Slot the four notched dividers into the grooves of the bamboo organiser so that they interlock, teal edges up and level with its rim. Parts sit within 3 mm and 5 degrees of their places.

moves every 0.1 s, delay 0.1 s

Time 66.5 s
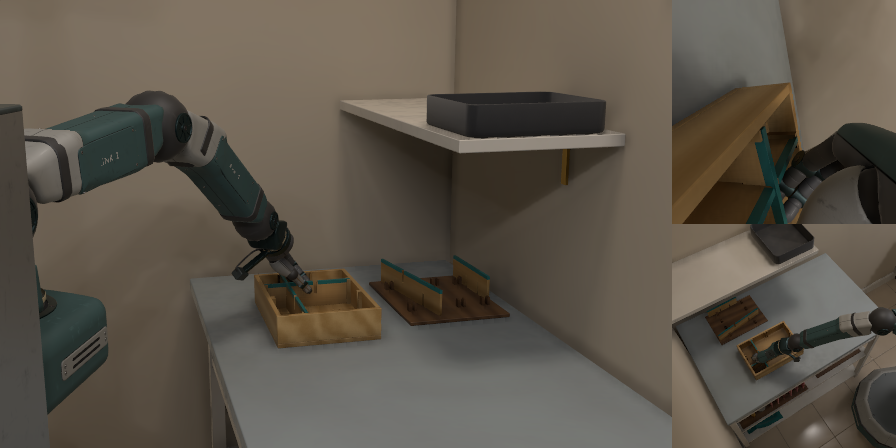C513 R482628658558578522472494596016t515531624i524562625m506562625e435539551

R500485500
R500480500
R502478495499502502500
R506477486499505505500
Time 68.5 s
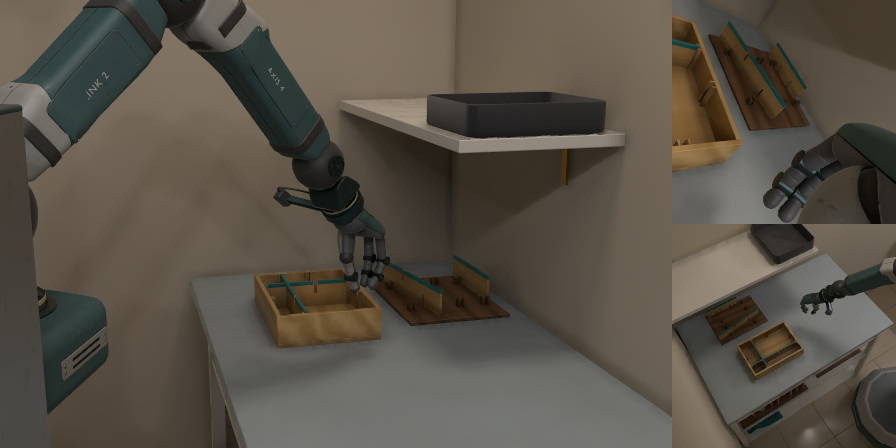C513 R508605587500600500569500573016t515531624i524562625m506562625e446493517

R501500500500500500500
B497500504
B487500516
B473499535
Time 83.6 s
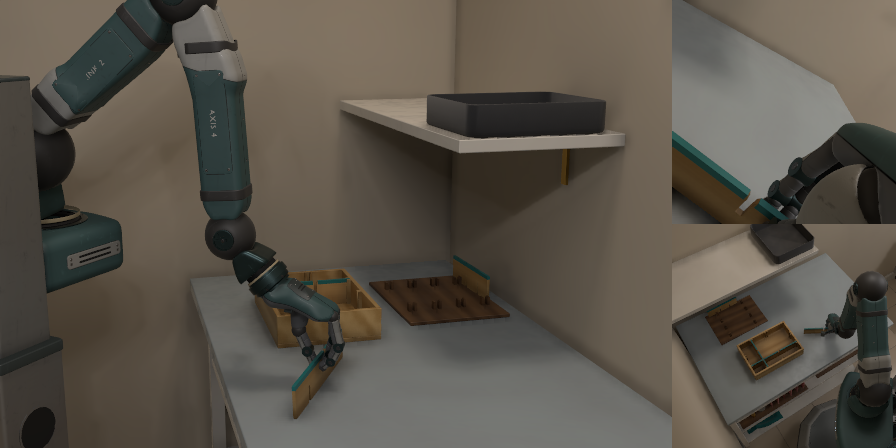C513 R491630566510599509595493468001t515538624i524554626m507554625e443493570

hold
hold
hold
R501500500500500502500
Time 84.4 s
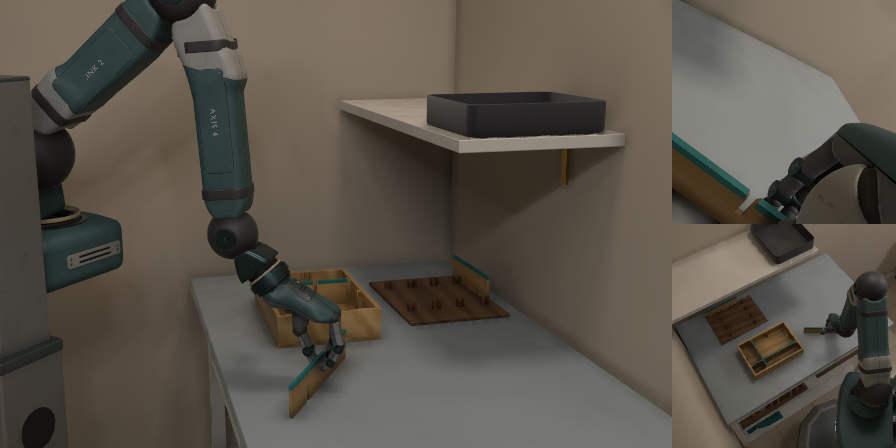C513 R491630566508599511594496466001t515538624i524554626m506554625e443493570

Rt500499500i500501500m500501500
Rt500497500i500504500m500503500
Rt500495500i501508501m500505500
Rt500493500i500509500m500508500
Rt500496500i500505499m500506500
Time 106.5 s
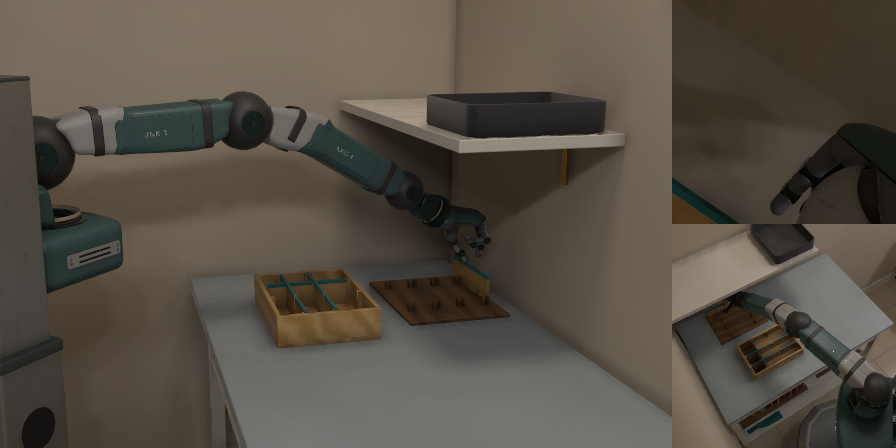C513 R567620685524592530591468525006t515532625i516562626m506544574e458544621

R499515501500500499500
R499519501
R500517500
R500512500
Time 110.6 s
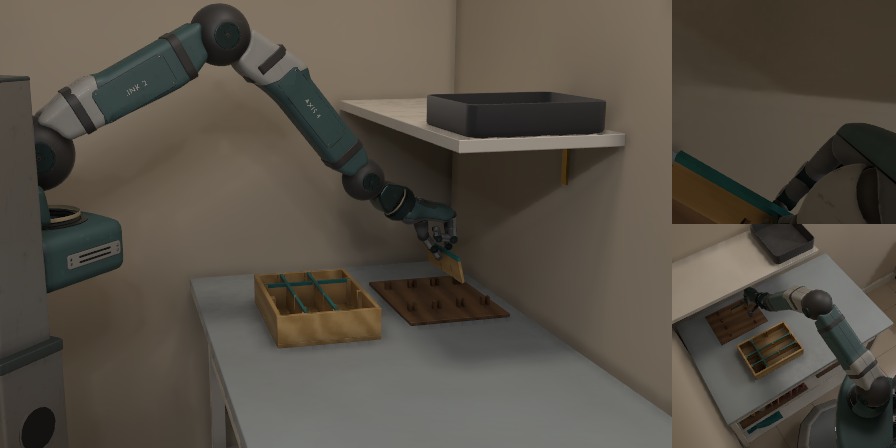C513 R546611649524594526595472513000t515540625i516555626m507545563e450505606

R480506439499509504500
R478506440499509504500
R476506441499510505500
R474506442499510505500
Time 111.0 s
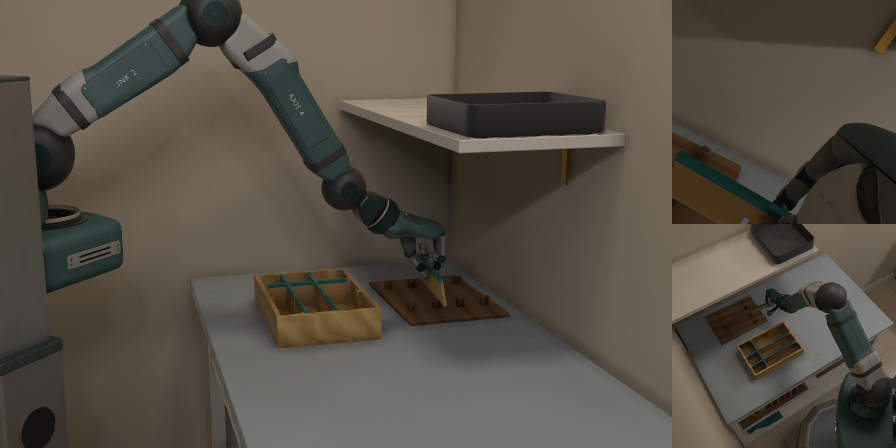C513 R537614625522595522597477501000t515540625i516555626m507545563e448498596

R471506443500510504500
R468507444500510504500
R466507445500510504500
R464507446500511505500
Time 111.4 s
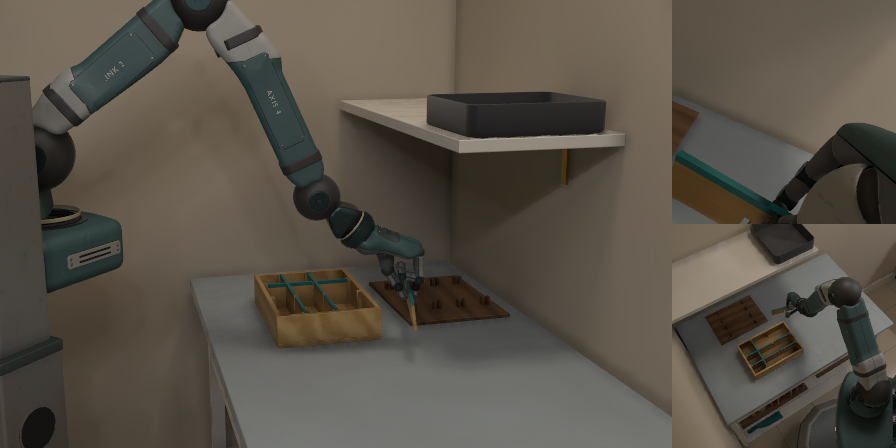C513 R524616602519596519598483486000t515540625i516555626m507545563e444493587

R462507448500511505500
R459507450500511505500
R456508453500511504500
R455510456500511504500
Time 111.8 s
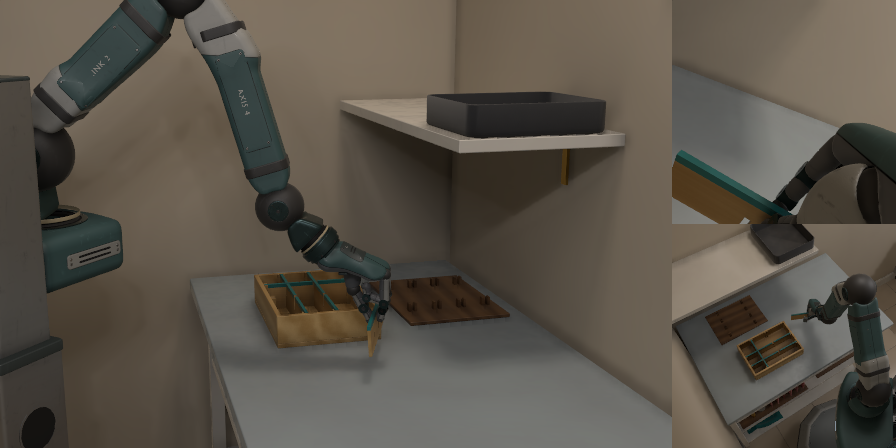C513 R508619582516597517595489471000t515540625i516555626m507545563e440489578

R461515463500510504500
R469520470501509504500
R480521481
R490518489500503501500
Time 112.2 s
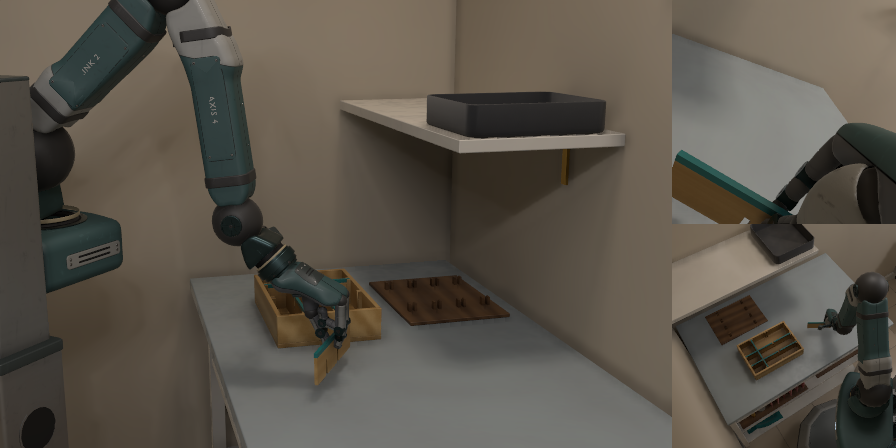C513 R493626568514598516591494458000t515540625i516555626m507545563e442491571

R496512495
R499507498499500501500
R500503500495494502500
R501501501491489503500
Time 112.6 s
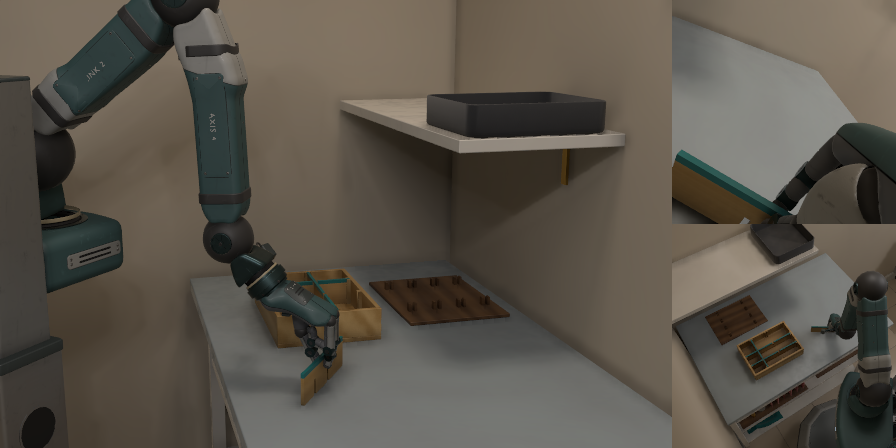C513 R491630566513598515591495458000t515540625i516555626m507545563e444494570

R501500502487483503500
R501500503484479503500
R500500503482477502500
R500500503481477501500
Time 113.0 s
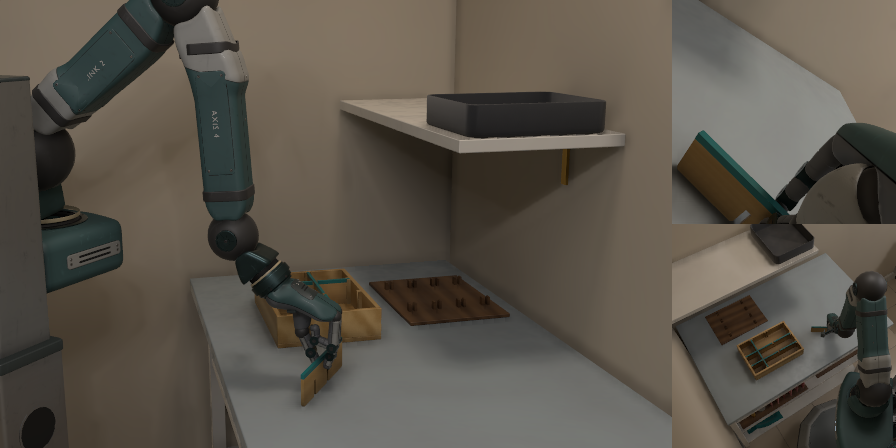C513 R491630567507600501598493479000t516540625i516556626m507545563e444493571

R500501503481477500500
R499501504481477499500
R498501504481478497500
R498502504481479496500
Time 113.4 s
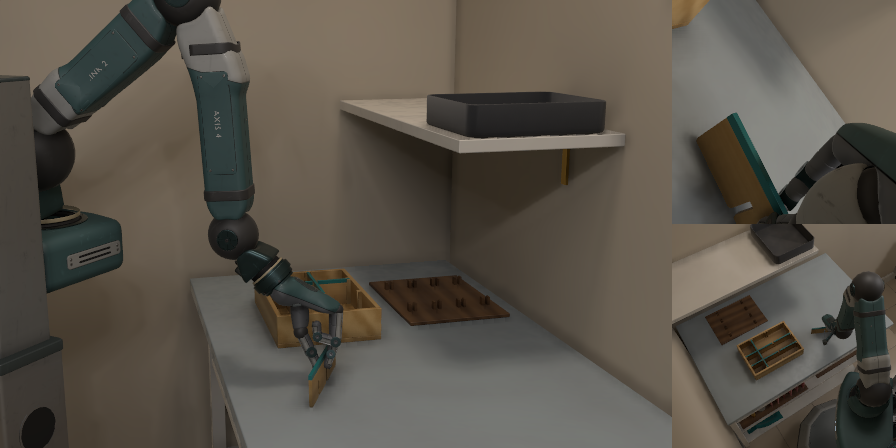C513 R491630567511597477599492514000t517540625i516556626m507545563e444494573

R498502503483483495500
R498502502486486495500
R499501502491491497500t498509497
R499501501494495498500
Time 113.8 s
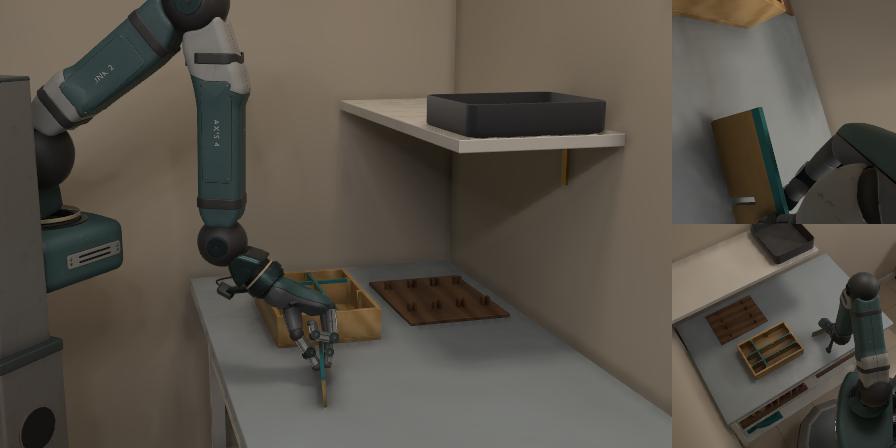C513 R491631567526587458590493542000t518541625i516556626m507545563e448497575

hold
hold
R500500500500500500500
hold
R500500500499499500500
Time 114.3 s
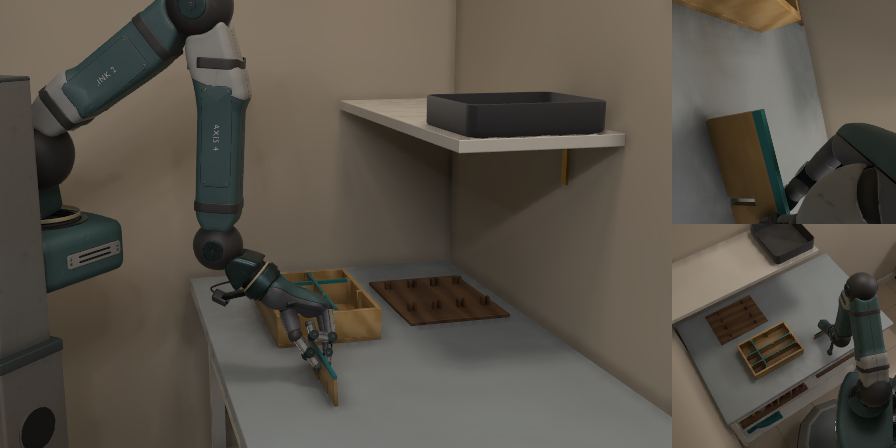C513 R491631567529585456589493545000t517541625i516556626m507545563e448498575

R500501500496496499500
R500501501492493498500
R499501502489490498500
R499502502487489498500t498508497
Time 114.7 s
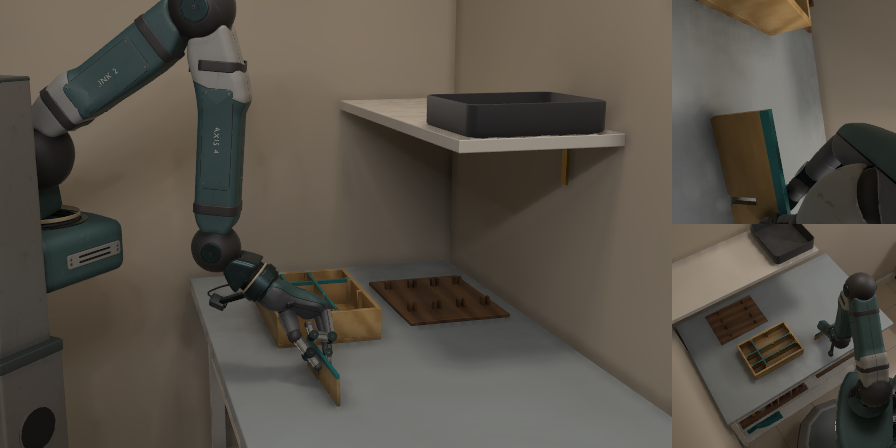C513 R491631567535580450584497553000t516541625i516556626m507545563e449499575

R499502501487489497500
R500502501488490497500
R500501501491493498500
R500501500495496499500
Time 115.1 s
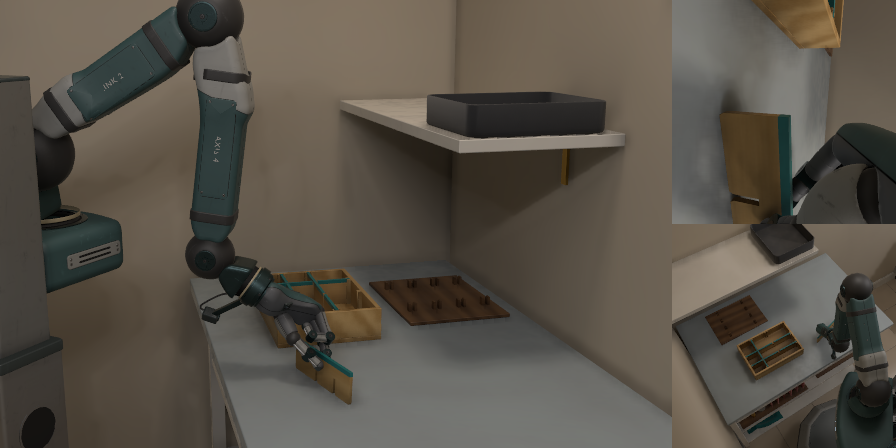C513 R491631568544570444577503564000t515540624i516556626m507545563e452502576

R499501500498498500500
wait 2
R500500500500500500500
hold
R500499499504503499500
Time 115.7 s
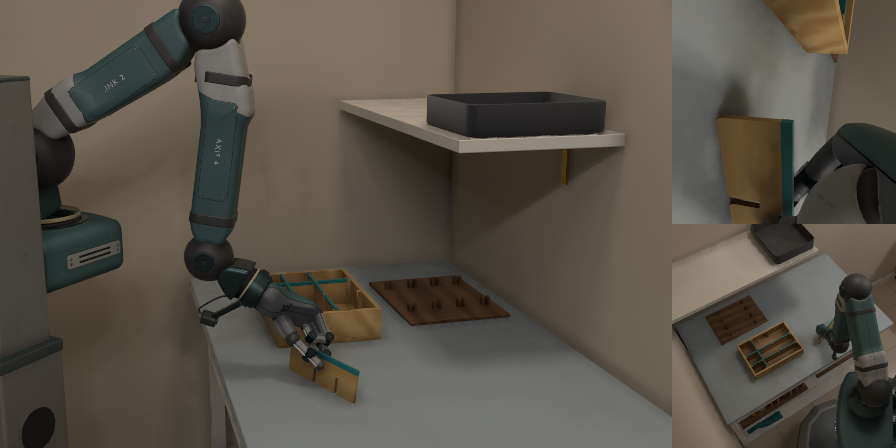C513 R491631568545568443575505566000t514541624i516556626m507545563e452503576

R499499499508507499500
R499499498511509498500
R499499498512510498500
R499499498512510498500
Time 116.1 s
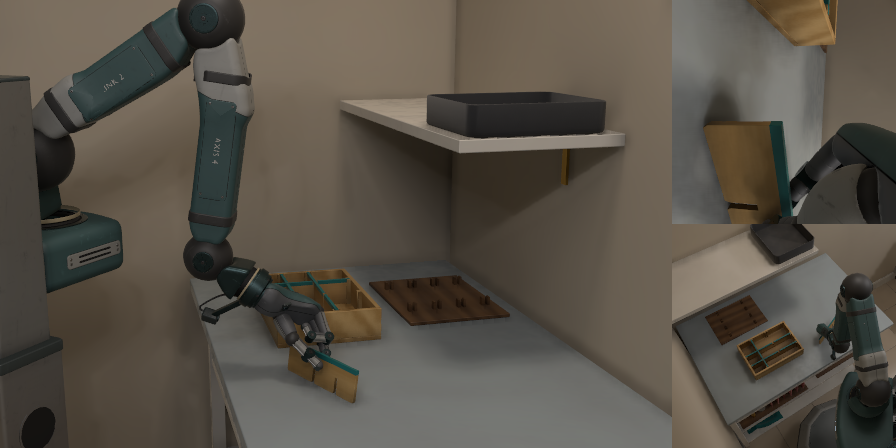C513 R491631567542574447581496558000t514540624i516556626m507545563e452502575

R499499498510508499500
R499500498505505499500
R500500499
R500500500500500500500
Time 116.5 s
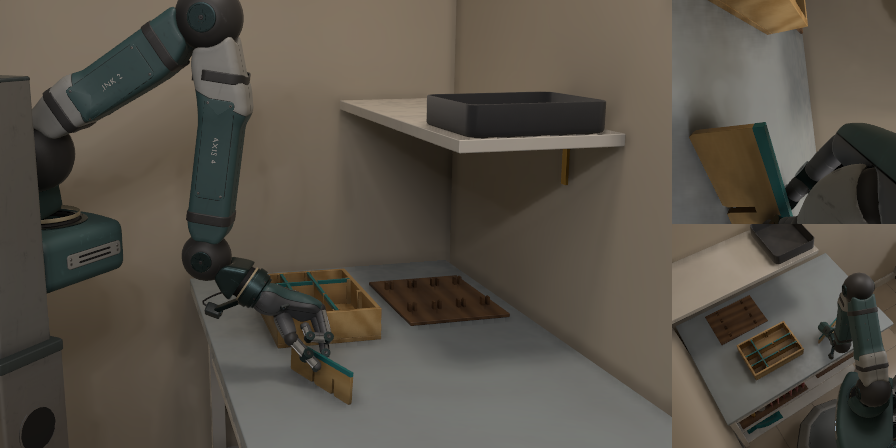C513 R490631567538579452586488549000t514540624i516556626m507545563e452502574

hold
R500500500500500500500t502509497
R499500499502502497500
R498500498504503495500
R498500499503503496500
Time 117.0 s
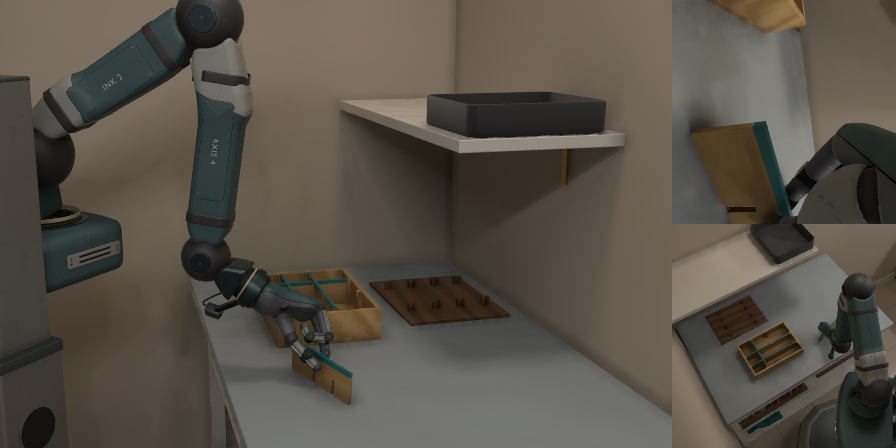C513 R490631567539579452587487548000t514541624i516556626m507545563e452503574

R500500500501501498500t501506498i501493498
R500501500t500502499i500498499
Rt500499500i500501500
Rt500497500i500503500
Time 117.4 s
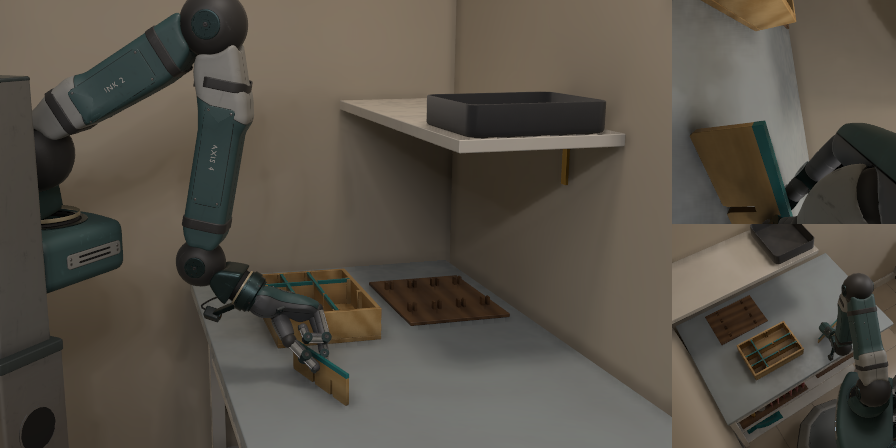C513 R490631566540579453587482546000t514540624i516556626m507545563e453505574

R500500500t500495500i499505500
Rt501491500i499507500m500499505
Rt501493500i499504500m500499504
Rt501496500m500499507
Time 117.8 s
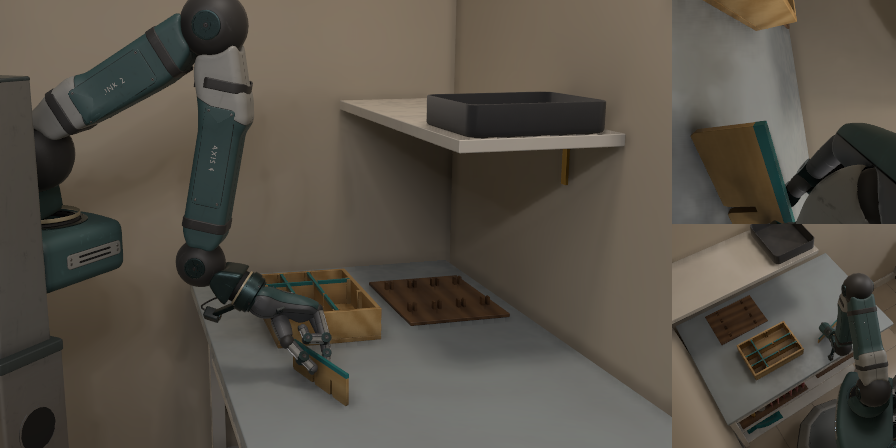C513 R490631566540579453587482546005t514533624i515562626m507544565e453505574

Rm500500504
Rm500501504
R500499500m500501503
R500493500
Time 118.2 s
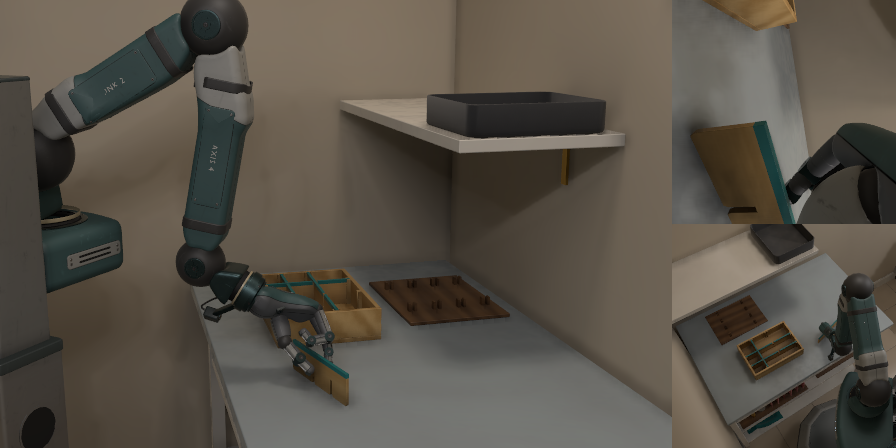C513 R490631566540579453587482546007t515531624i515563626m507544570e453504574

R500485500
R500474500m499500502
R500467500
R500468500m500499501
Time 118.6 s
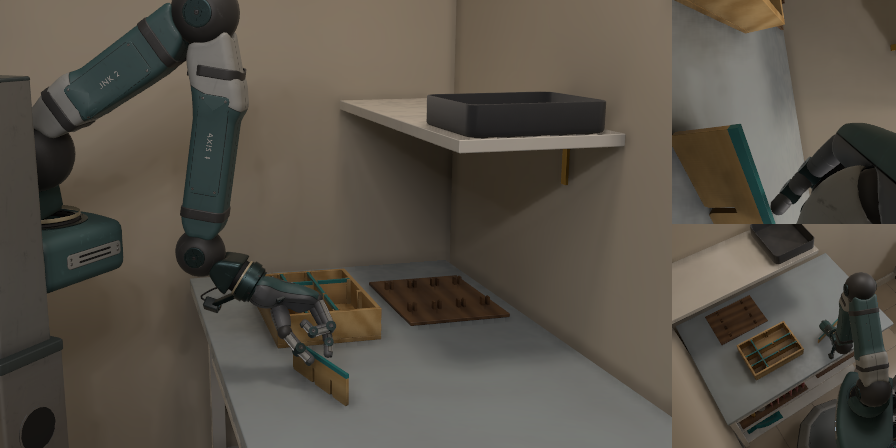C513 R490625566540579453587482546008t515531624i515563626m506545572e449498574

R501476500m500499501
R501487500
hold
hold
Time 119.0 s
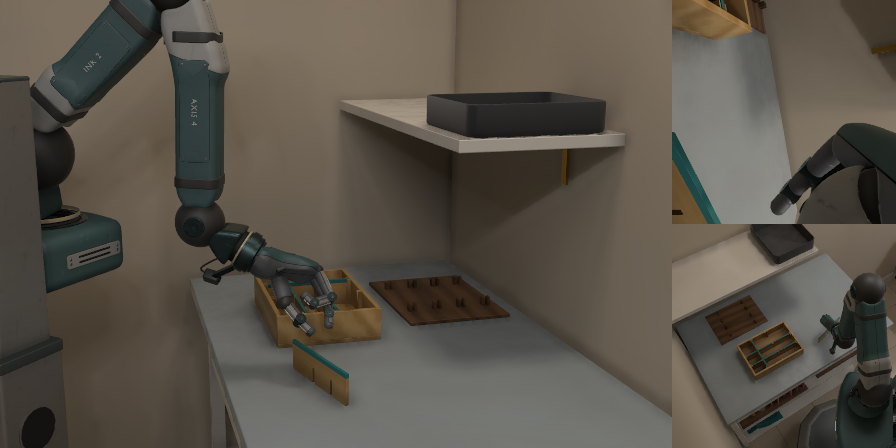C513 R490615566540579454587482546007t515531624i515563626m506544574e439488575

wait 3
Rt500496501i500506501m500500504
Rt500483502i500519502m499505522
Rt500469501i503529501m498527543
Rt500464499i506532499m498551545
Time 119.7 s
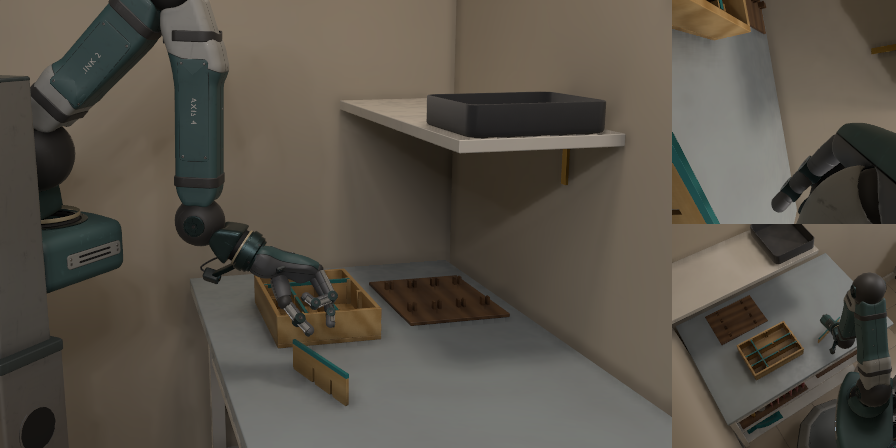C513 R490615566540579453587482546022t515522626i515574628m506545588e439488575

Rt501474497i506524497m499556528
Rt500484497i506515497m502535509
Rm503519500
hold
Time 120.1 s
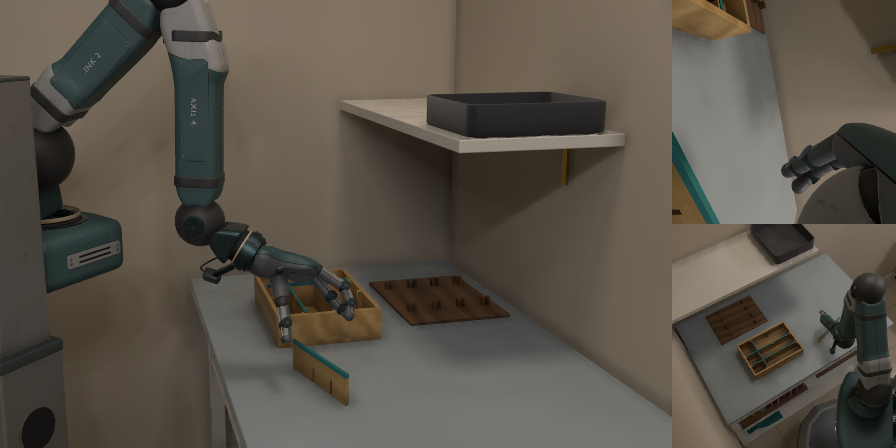C513 R490615566540579453587482546096t515490624i522603625m505600626e439488575

hold
R498499499504503503500t500506501i500494501m500494500
R496498499509507506500t500516501i500488501m500488500
R492498499514511508500i500487500m500488500
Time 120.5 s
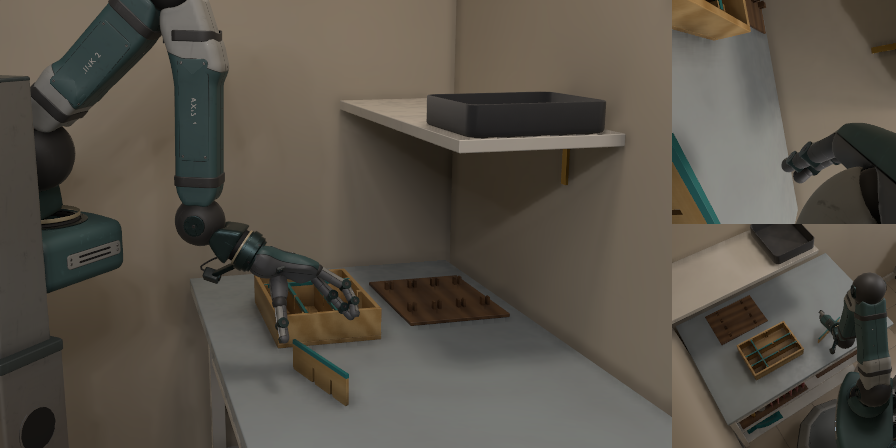C513 R489615566537581455589483543095t515492624i523601625m507603625e437486575

R489498500518514510500t500512500i500490500m500488500
R487498500520517512500t500512500i500489500m500488500
R488498499521520514500t500514500i500488500m500488500
R489498498520522514500t500513500i500489500m500488500
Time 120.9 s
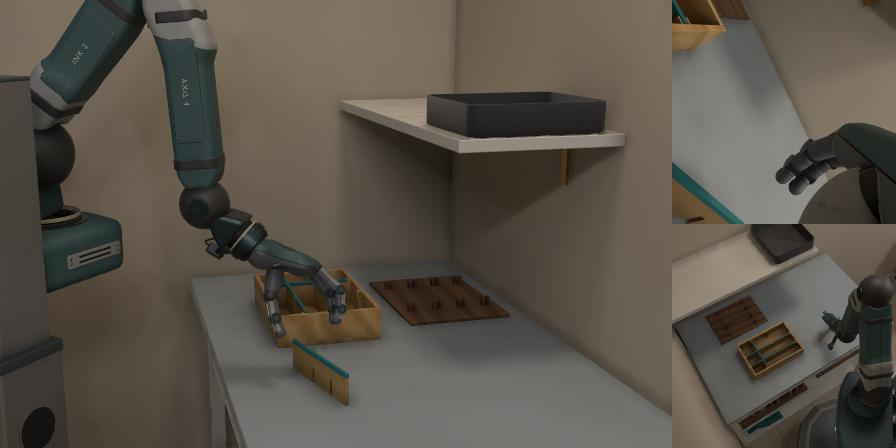C513 R484615567516595473598489519062t515509624i523586626m507587625e428480575

R490499498519523514500t500511500i500489500m500488500
R491500498518524514500t500509500i500488500m500488500
R491500498517524514500t500509500i500488500m500488500
R492500497516525514500t500509500i500489500m500488500
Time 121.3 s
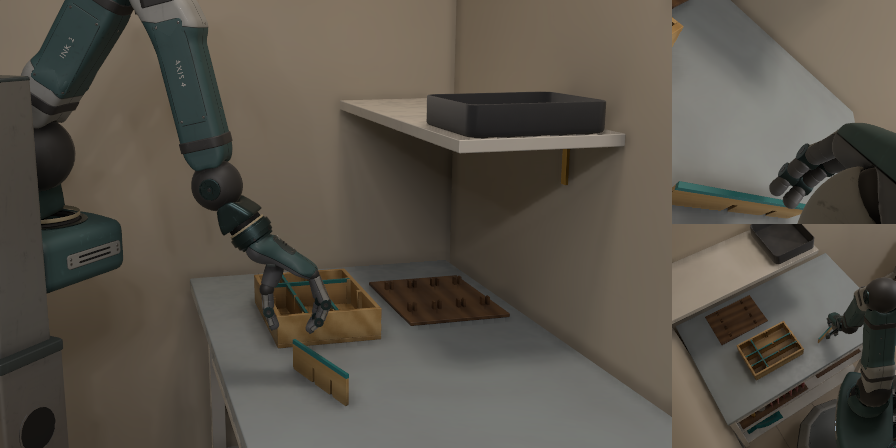C513 R479615567492600499599508485034t515522625i523571626m507572625e424478574

R492501497515526514500t500503500i500494500m500494500
R493501497513526514500t500504500i500496500m500496500
R494501497512526514500t500501499
R495502497511527514500t501506499i500496499m500496499
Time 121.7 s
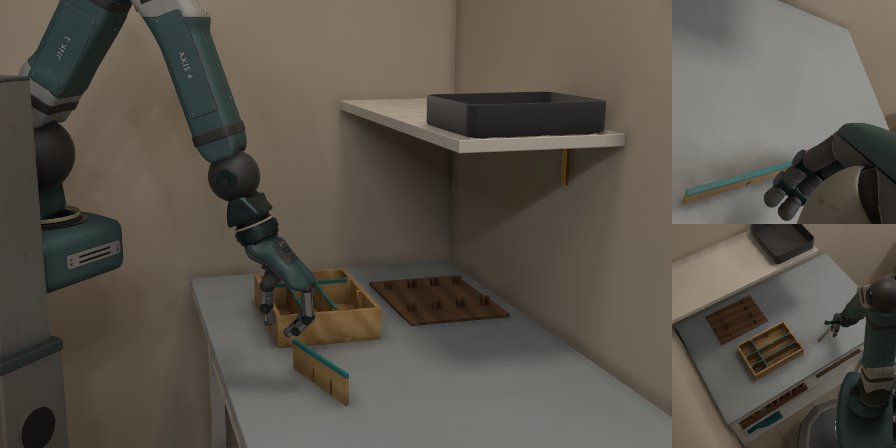C513 R475615567477594525583532455020t515528625i523563626m507563626e424478572

R496502497510528515500t500502499i500499499m500498499
R498502496508528516500t500505499i500497499m500497499
R499502496507527516500t500500501i500502500m500501500
R500502497505527516500t500499501
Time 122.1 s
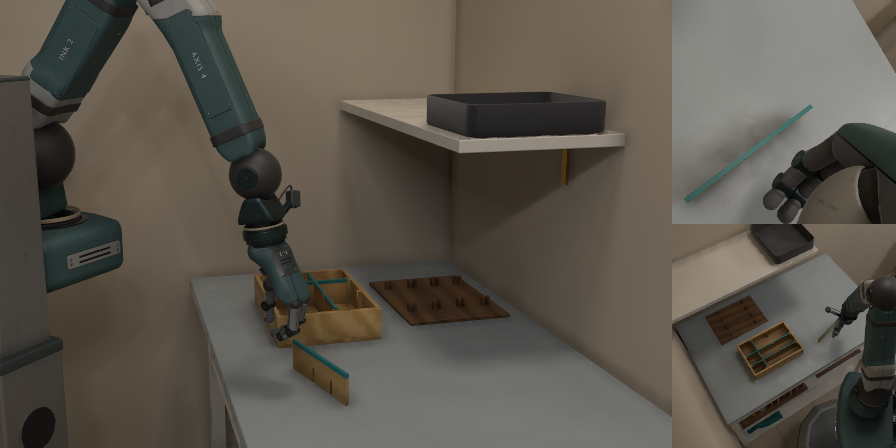C513 R474615567472584547551555434012t515533623i523560625m507560625e428480570

R501501498504528516500
R503501498502528517500
R504501498501527518500
R505502498499526518500
